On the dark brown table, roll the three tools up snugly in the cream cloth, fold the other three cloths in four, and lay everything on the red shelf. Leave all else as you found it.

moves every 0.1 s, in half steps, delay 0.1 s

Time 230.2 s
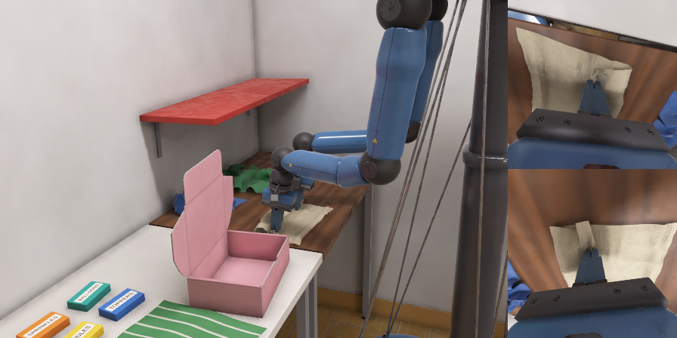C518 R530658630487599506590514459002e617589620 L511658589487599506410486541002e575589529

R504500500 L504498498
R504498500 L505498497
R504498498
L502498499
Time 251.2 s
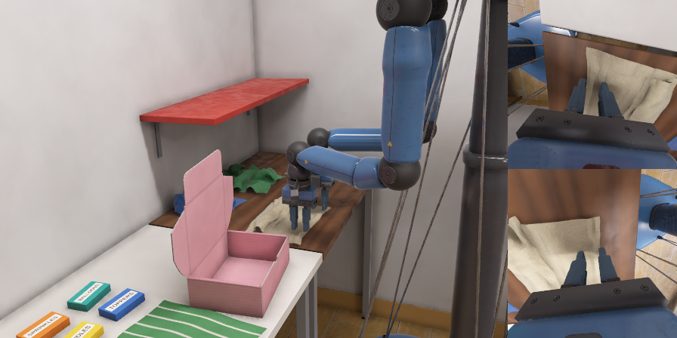C518 R548654617500600500591500458025e628590619 L529654579500600500409500542026e583590520

R496516502 L500516500
R498516501 L500516500
R500514500 L500514500
R500512500 L500512500
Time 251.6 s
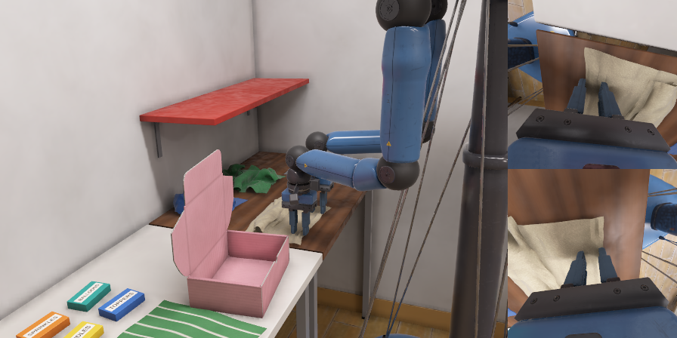C518 R547657618500600500591500458025e627590619 L529657579500600500409500542026e583590521

R500510500 L500510500
L500506500
R502506499500500500497 L500506500500500500497
R502508499500500500490 L500506500500500500496
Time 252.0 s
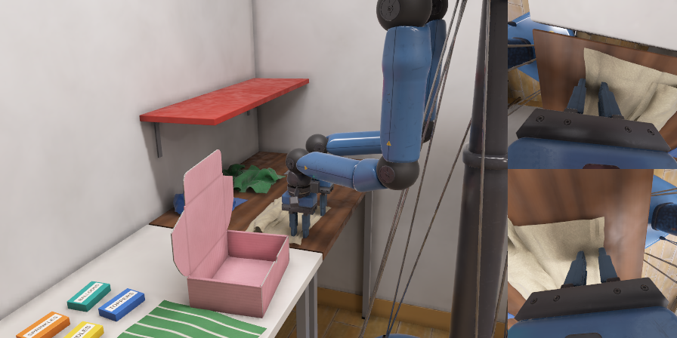C518 R547658618500600500591500458025e627590619 L529658579500600500409500542026e583590521

R503508501500500500490 L500506500500500500509
R503508501500500500490
R500508500500500500505 L498506501500500500504
R496508502 L496506502
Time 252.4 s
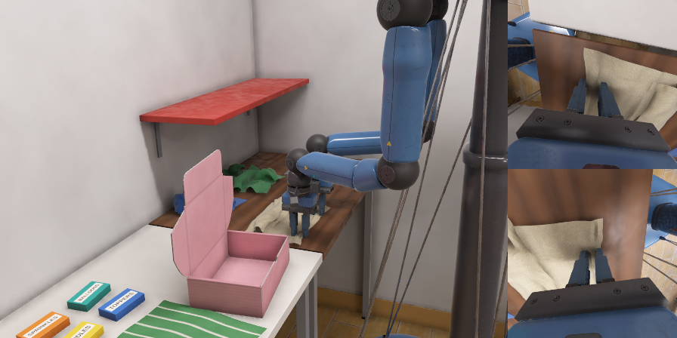C518 R548658618500600500591500458016e627590619 L529658579500600500409500542025e583590521

L496506502500500500490
R495508504 L495506503
R494508505500500500496 L495506503500500500496
R495508504 L493506503
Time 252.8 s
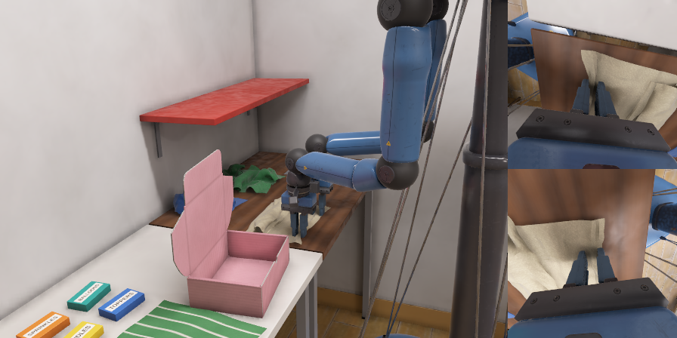C518 R547658618500600500591500458021e626590619 L528658579500600500409500542012e583590521

R493508503500500500490 L492506502500500500494
R489508505500500500490 L488506503500500500494
R490508507500500500492 L491506504500500500495
R495508504500500500494 L495506503
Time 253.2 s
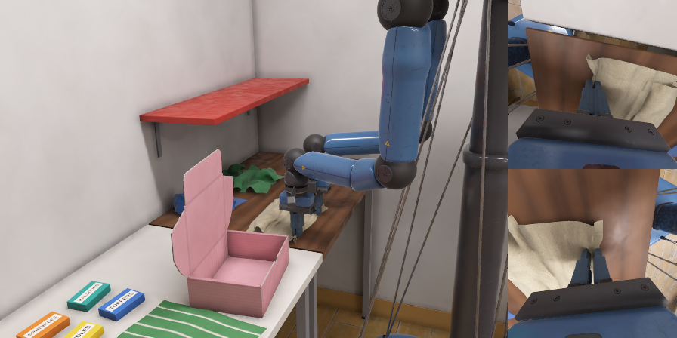C518 R545658619500600500591500458006e624590619 L527658580500600500409500542002e581590523

hold
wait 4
R500504500 L498502501
R499498503 L498496501
R497488503 L498486501
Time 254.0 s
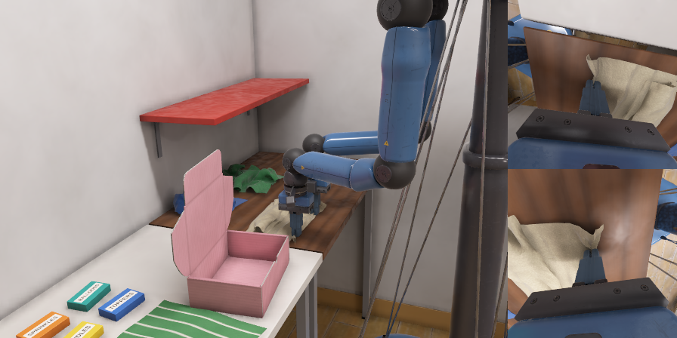C518 R545658619500600500591500458002e624590619 L527658580500600500409500542002e581590523

R495476504501500502500 L498476501
R495466503 L496470502
R495464504 L495466504
R490464507 L492464506
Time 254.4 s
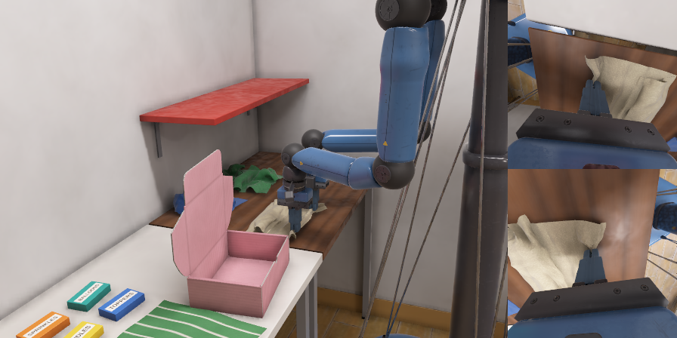C518 R544654620499600500591501458002e624590619 L526654581500600500409500542002e581590523

R488464508 L488466508
R486464509 L485466509
R485466509 L485468509501500502500
R483468510501500502500 L485470509
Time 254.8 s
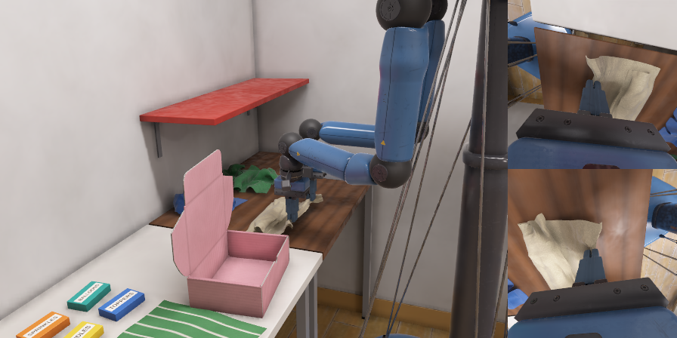C518 R542646621499600500591501458002e622589619 L523646582500600500409500542002e579590525

R481470511 L483472510
R477472513 L479472512
R474474514 L475474514
R474476516 L474478514
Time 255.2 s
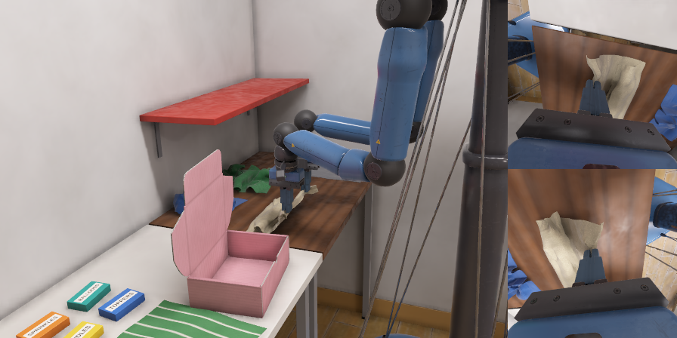C518 R536638624498600500591502458002e616589620 L519639585499600501409498542002e575589529

R473478517 L474480514
R472482515503500501500 L472482515499500503500
R470486516 L472486515
R468486517 L470490516
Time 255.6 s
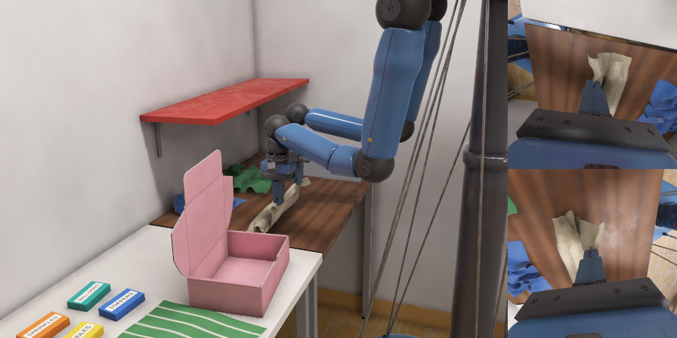C518 R531634627498600501591502459002e611588621 L513635588498600500409498542002e571588532

R469490519 L468492517
R466494518501500502500 L468494517501500502500
R465498519 L468498517
R466502518 L468500517
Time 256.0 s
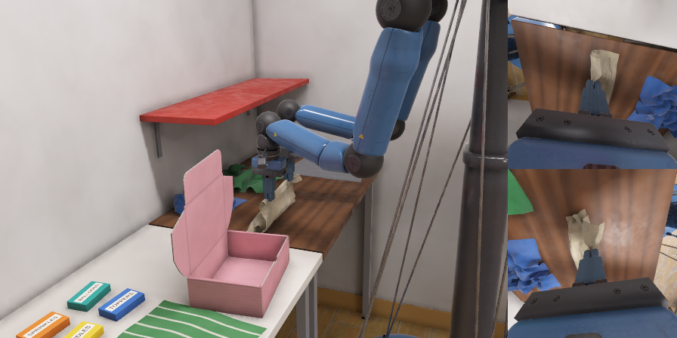C518 R524632631497600501591503459002e604586622 L506633591497600500409498542002e566587537

R466504518 L469504514
R468506517501500502500 L469508514501498502500
R467510515 L470510516
R469516514 L471514513501500502500
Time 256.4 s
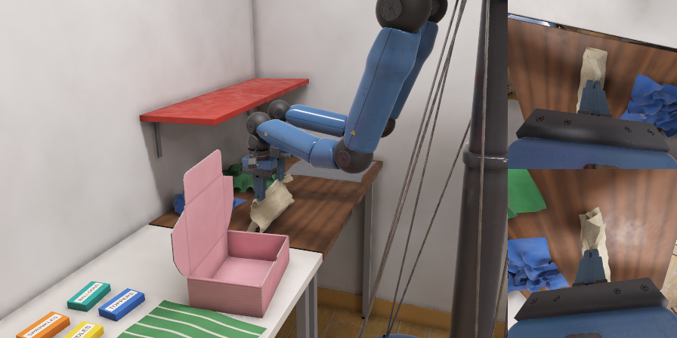C518 R516633635497600502591504459002e597584624 L499634595497600501409497542002e560585541

R469518514501500502500 L471518513
R473522513 L475522512
R475524512 L476522511501500502500
R478528510501500502500 L480526509
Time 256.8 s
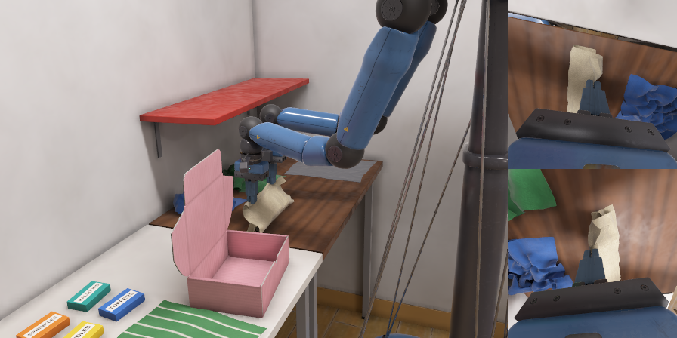C518 R509637638496600502591504459002e590581625 L493638598496600501409496542002e556582545

R482530508 L484528508
R487528506 L487526506501500502500
R489524505501500502500 L491522504
R495518503 L495518503
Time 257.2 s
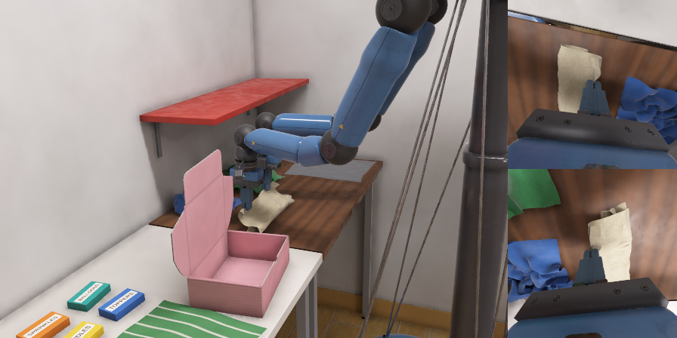C518 R505644640496600502591505459002e586579626 L489644600495600501409495542002e553581547

R498512501 L496510502
R498504501 L500504500
hold
hold
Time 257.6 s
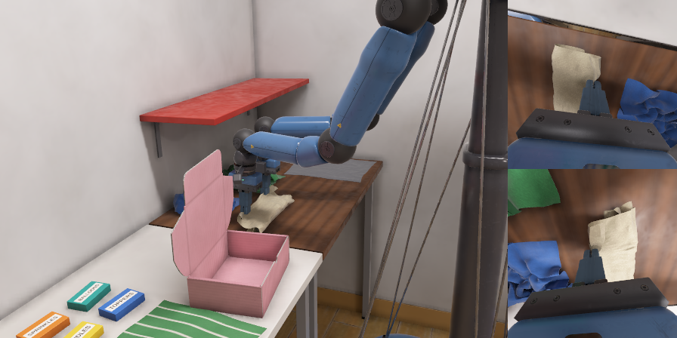C518 R504647641495600502591505459002e585579626 L488647600495600502409495542002e552580548

hold
hold
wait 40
R500502500 L498502501
R498506501 L498504501
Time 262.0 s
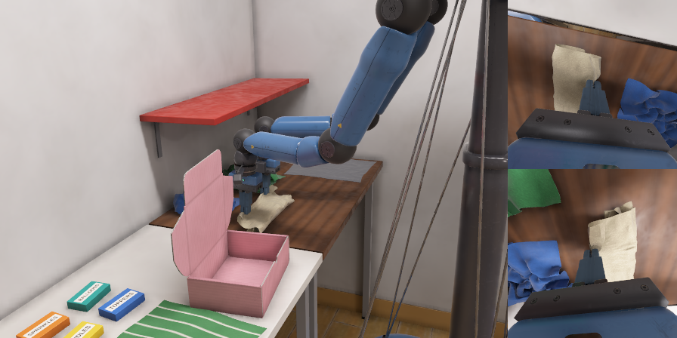C518 R504647641495600502591505459002e585579626 L488647600495600502409495542002e552580548

R496510502 L496508502
R496514502 L496514502
R499520503 L496518502
R501522502 L498522501
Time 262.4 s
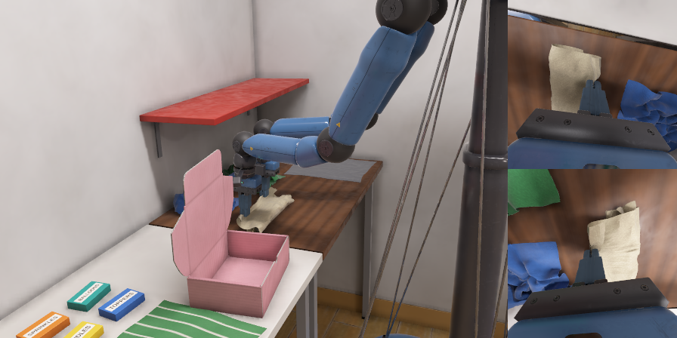C518 R503650641495600502591505459002e584578626 L487650601495600502409495542002e551580548

R500524500 L500524500
R502522499 L501522497
R504518498 L503518497
R504516498 L504516498
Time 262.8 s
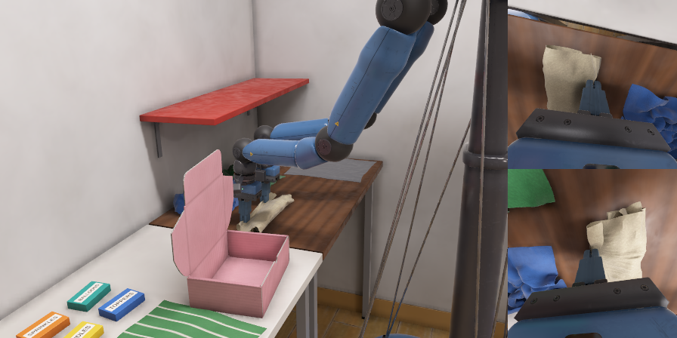C518 R504655641495600502591505459002e583578627 L487655600495600502409495542002e550579549

R504512498499500498500 L504512498499500498500
R504508498 L504508498
R502504499 L504504498499500498500
L504504498
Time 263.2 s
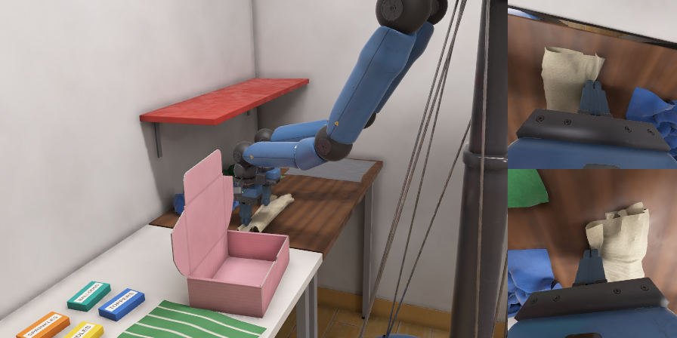C518 R504657641496600502591504459002e583577627 L488657600496600501409496542002e550579549

R502500499499500498500
hold
hold
hold
hold
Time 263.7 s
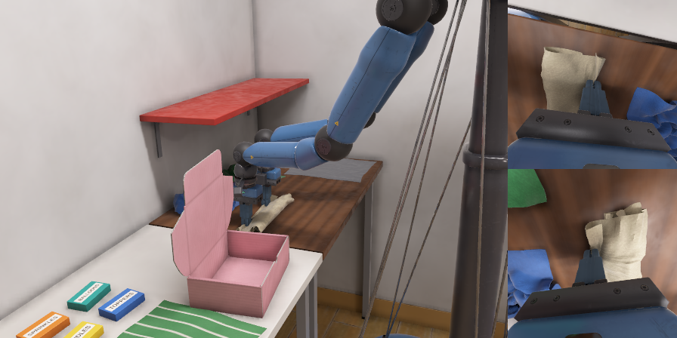C518 R505657640497600502591504459002e582577627 L488657600496600501409496542002e550579549

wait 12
R498500501500500500512 L498500501500500500512
R496500502500500500519 L496500502500500500519
R495498503 L494500501
R493498503 L492500502
R491498504 L491498504
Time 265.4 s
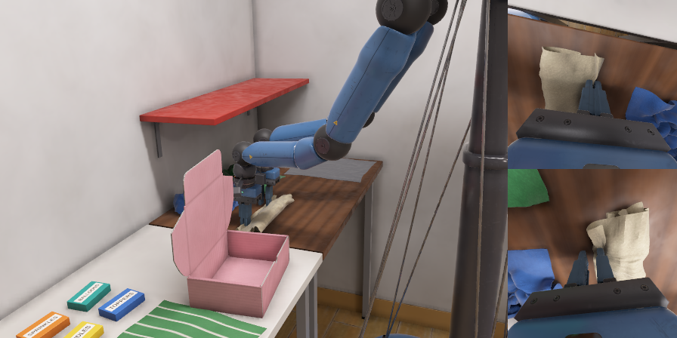C518 R504657641497600502591504459021e582577627 L487657600496600501409496542010e549578550

R494496505 L493496503
R495492504501500502500 L495492503501500502500
R496488502502500504500 L495488503502500504500
R496484502503500507500 L496484502503500505500
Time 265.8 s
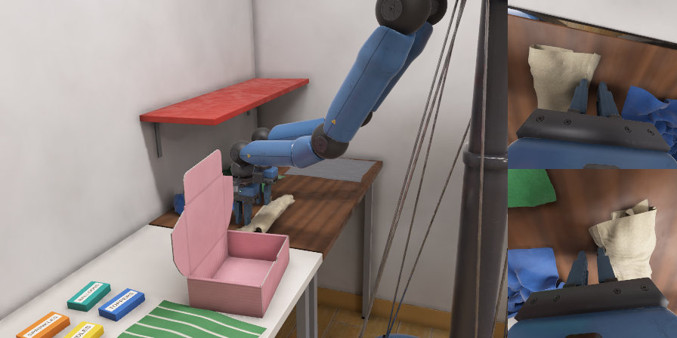C518 R502656642496600502591505459021e581576627 L485655601495600502409495542021e548578550

R496478502504500509500 L498478501503500507500
R500474500504500509500 L500472500505500511500
R499470498505500511500 L501470502506500513500
R505468497506500513500 L504470498506500513500
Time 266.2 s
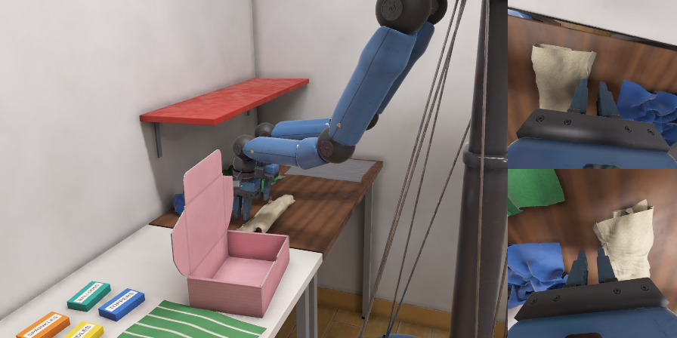C518 R501650642488599506590513459021e587580626 L485650602488599505410487541021e553581547

R509468496506500513500 L507468497505500511500
R515474493505500511500 L515472493504500509500
R518478492504500509500 L518478492504500509500
R518482492503500505500 L520484491503500507500
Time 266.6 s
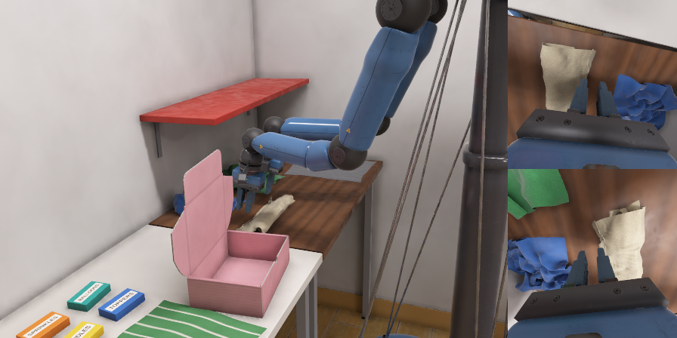C518 R504645641480598509589522460021e593583624 L487644600481598508411479541021e558583543

R518488492502500504500 L518488492502500504500
R511494495 L511492495501500502500
hold
hold
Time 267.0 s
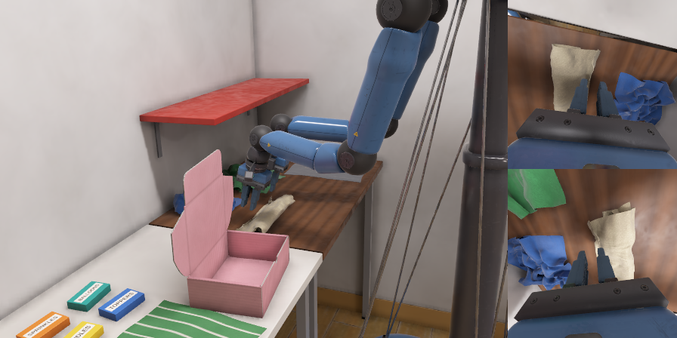C518 R507642639478597510588525460021e599585623 L490642599478597510412475540021e563586539

hold
R504500498499500498504 L504502498499500498504
R509500496498500496518 L509502496498500496518
R516502492497500495500 L515500491497500495500
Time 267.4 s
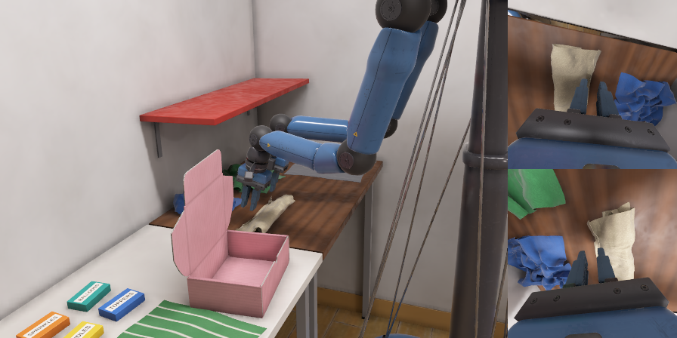C518 R508642639479597510589523460023e599585623 L491642599479597509412477541021e563586539

R524502491496500491534 L521500488496500491536
R532502488495500489500 L526502486494500487500
R534502487494500487519 L529502487494500487535
R530502488494500487500 L527502487494500487500
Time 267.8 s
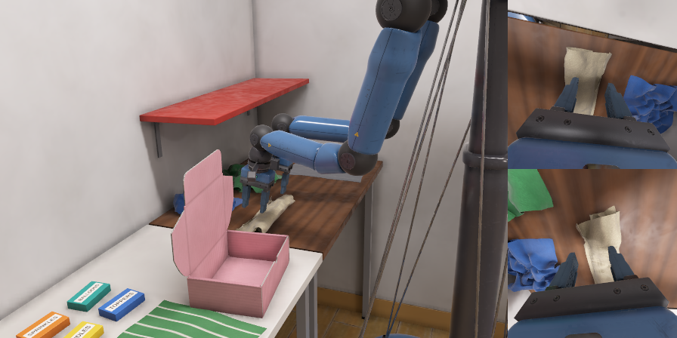C518 R514643637487599506590514459071e601586623 L497643596487599506410486541065e563586539

R526500490495500489505 L524502489495500489510
R518500492497500493500 L517502490497500493500
R511502495497500495500 L510502493498500496500
L504500498499500498500
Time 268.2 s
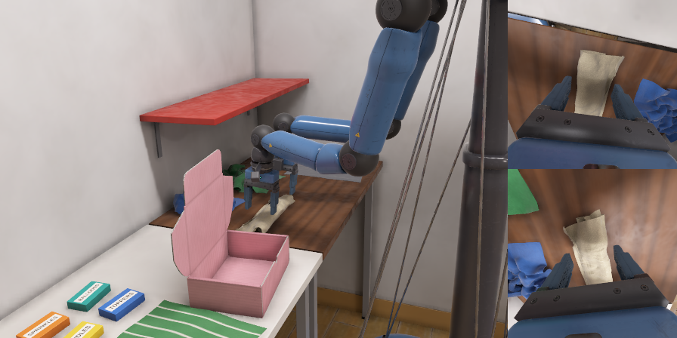C518 R518643635493600503591508459076e602586623 L500643594493600503409492542075e564586538

hold
R500498500
hold
R502500499
R502504504 L498502496499500498500
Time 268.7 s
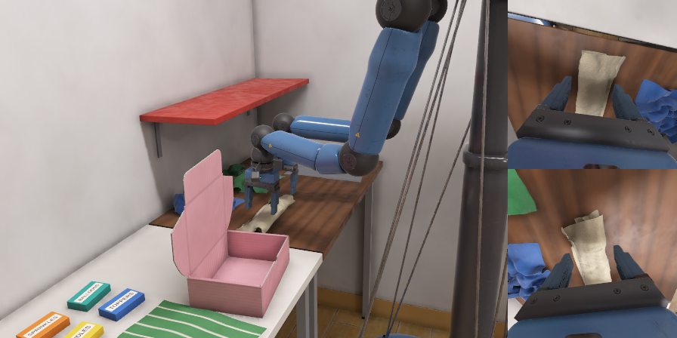C518 R518643635494600503591507459076e601586623 L500643594493600503409493542075e564586538

R503508507499500498494 L497508493497500497497
R504514514497500495500 L492514488494500496500
R506520517497500493491 L488520484492500497500
R505524515497500493500 L489526485492500497500
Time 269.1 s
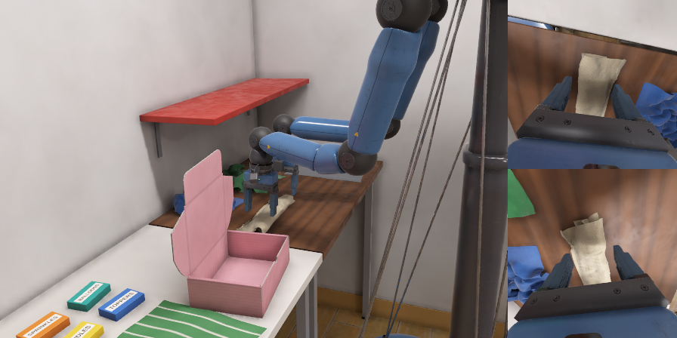C518 R519645636495600502591505459070e601585623 L500645592495600500409496542072e562586539

R504526509497500495500 L493526490492500497500
R502526504 L497524495
R500524500 L501526497
R502524499 L502524499
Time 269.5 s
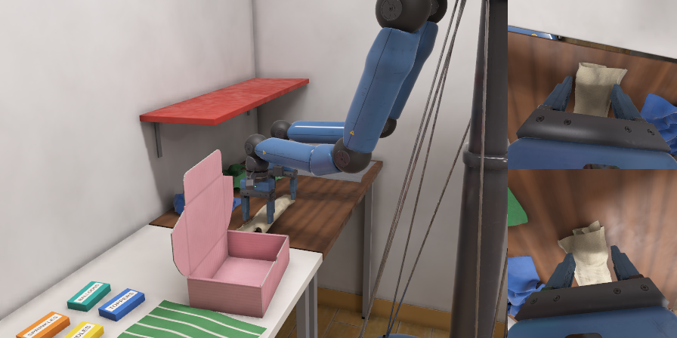C518 R520651639499600500591501459067e598585625 L498651590497600495409500542072e560585541

R502522499500500500500 L500522500
R500518500 L501520502
R498516501 L500516500
R500512500 L498510501
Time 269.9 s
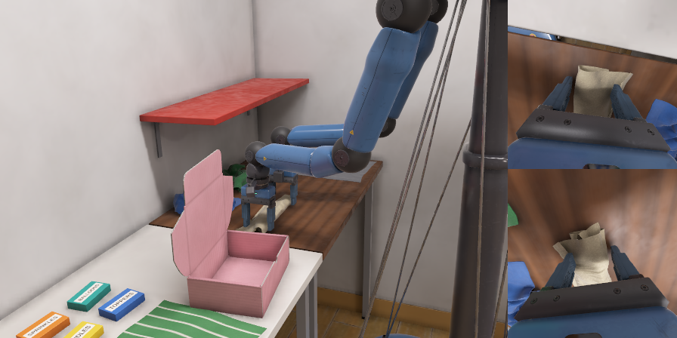C518 R520656639500600500591500459067e598584625 L498656590497600495409500542072e560584541

L500506500
hold
R500500500
hold
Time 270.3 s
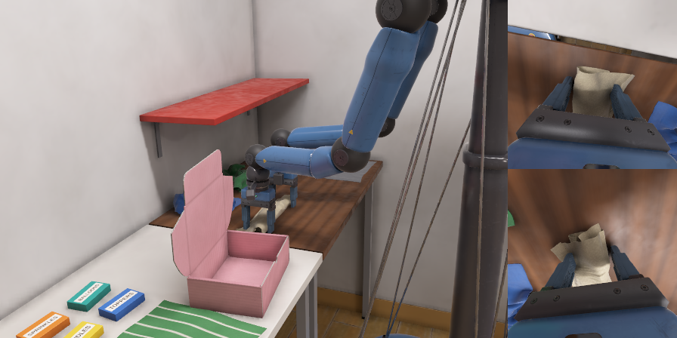C518 R520658639500600500591500459067e597584625 L498658590497600495409500542072e559584542

hold
R502500499500500500495 L500498500500500500494
R501500497500500500490 L502498499500500500488
L504500498
R502498499500500500485 L504500498500500500483
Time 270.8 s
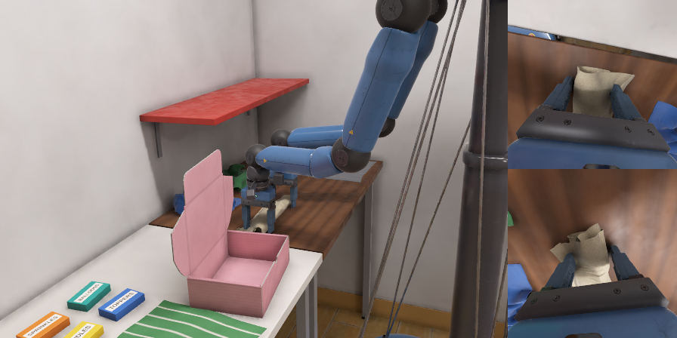C518 R520658639500600500591501459066e597584625 L498658590497600495409499542060e560584541

hold
R502500499500500500494 L504500498499500498493
hold
R502500499500500500495 L502500499500500500495
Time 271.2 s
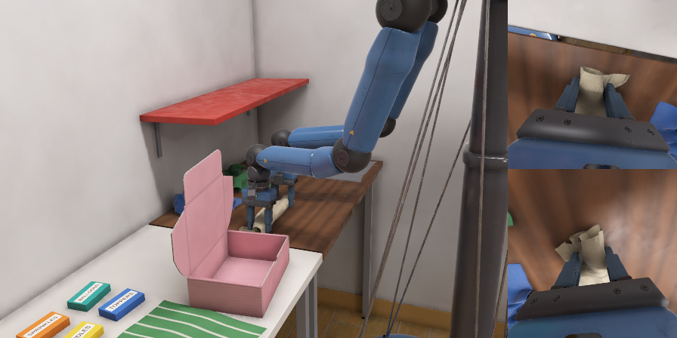C518 R520658638499600500591501458046e598584625 L499658590498600495409500542047e560585541

L504500498
R502500499500500500494 L504500498500500500493
L504500498
R500500500500500500495 L504500498500500500494
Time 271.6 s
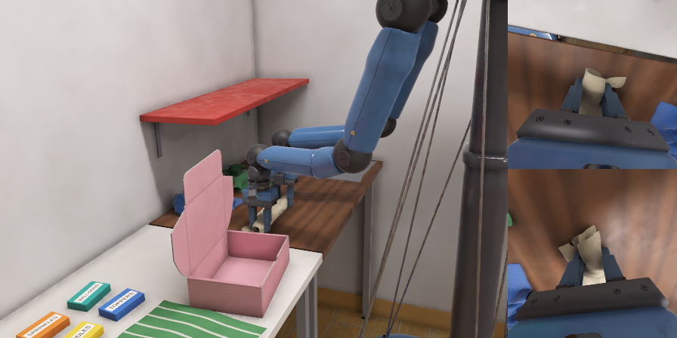C518 R520658638499600500591501458036e598585625 L499658589498600495409500542036e560585541

R500500500
L504500498
R500500500500500500490 L502500499500500500490
R502500499500500500490 L502500499500500500490
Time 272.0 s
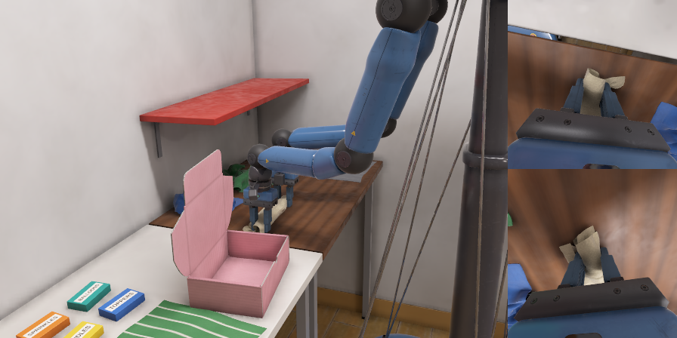C518 R520657638499600500591501459029e598585625 L500657589497600495409500541031e561585540

R500502500499500498490 L502502499500502500490
R500502500499500498490 L500502500500502500490
R500502500500502500490 L500502500499502498490
hold
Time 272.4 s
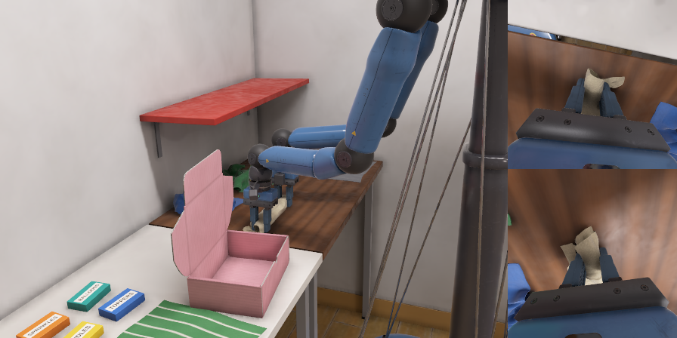C518 R521657638500600500591500459029e598585625 L500657589497600495409499541030e561585540

hold
hold
hold
hold
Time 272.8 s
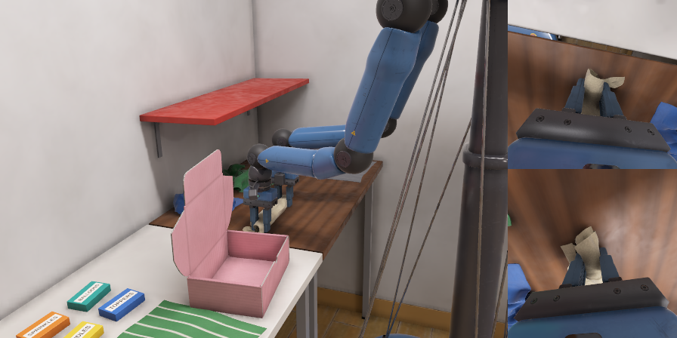C518 R521657638499600500591500459029e598585625 L500657589497600495409500541030e561585540

hold
R498500501 L503500501
R498498501 L503498501
R498494501 L501494502
R498490501 L501490502
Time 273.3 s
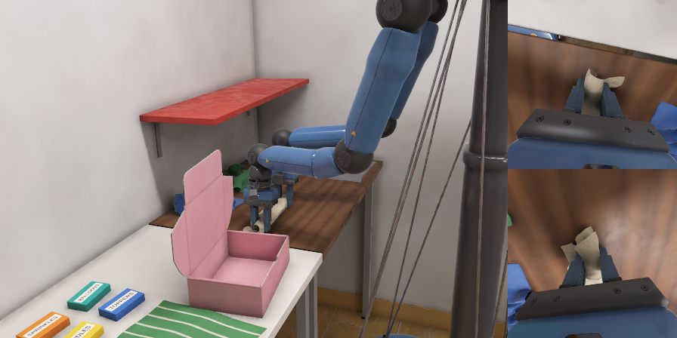C518 R521657638500600500591500459029e598585625 L500657589498600495409500541030e561585540

R498484501 L503486501
R500478500 L504480500
R503472497 L506474499
R506468495 L510470498
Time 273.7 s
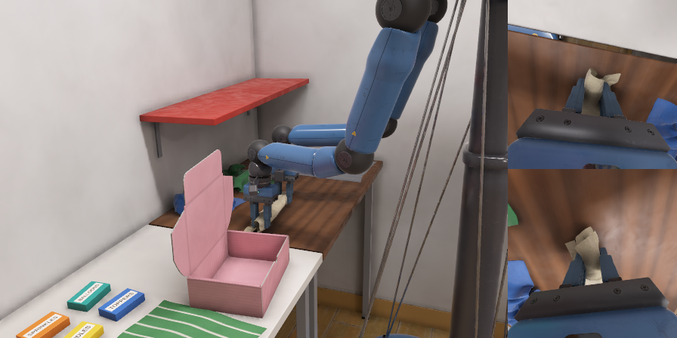C518 R521654638500600500591500459029e599585624 L500654589498600495409500541030e561585540

R514468491 L517468494
R519470489 L523470492
R523478487 L525480488
R525488486 L528488489
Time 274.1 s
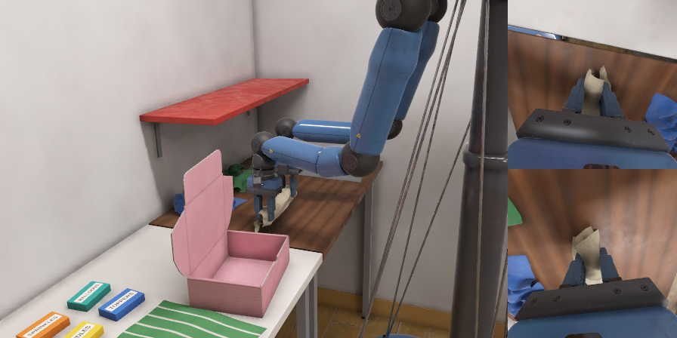C518 R525647637500600500591500459029e603586624 L504647588497600495409500541030e564586538

R526492486 L532492488
R530494484 L532494488
R532494483 L534496484
R532496483 L536498483
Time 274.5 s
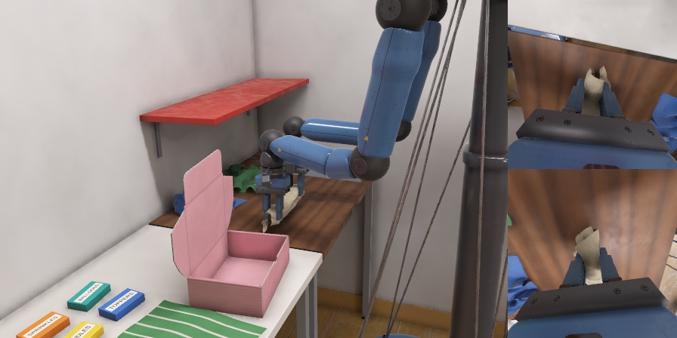C518 R531646634500600500591500459029e609588622 L510646585498600495409500542030e569588534

R533498485 L535500486
R531500486 L534502487
R526504486 L529504487
R523506487 L524504489
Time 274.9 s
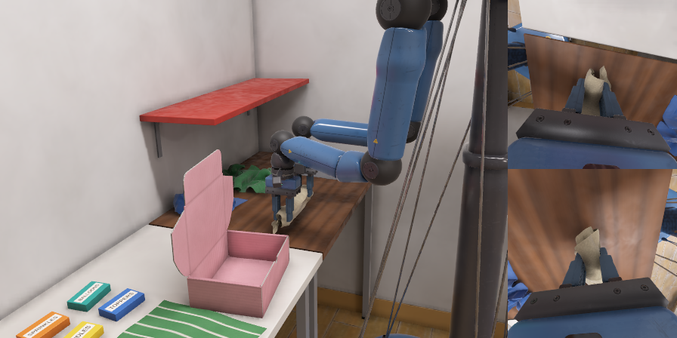C518 R538646630500600500591500459029e617589621 L518646581498600495409500541030e575589529

R515504493 L516504492
R507502497 L510504498
R503500497 L505502497
hold
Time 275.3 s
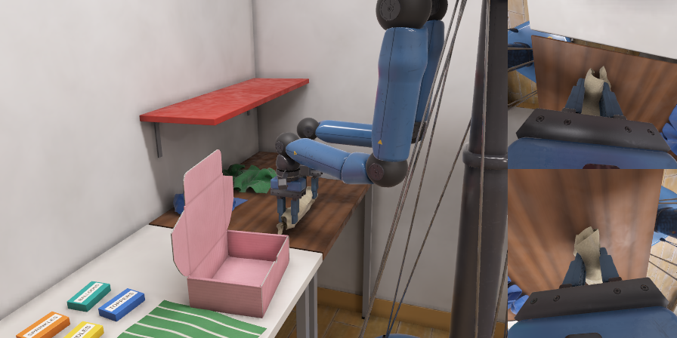C518 R542647629500600500591500459029e621589620 L521647580498600495409500541030e578589526

hold
R498498501
hold
hold
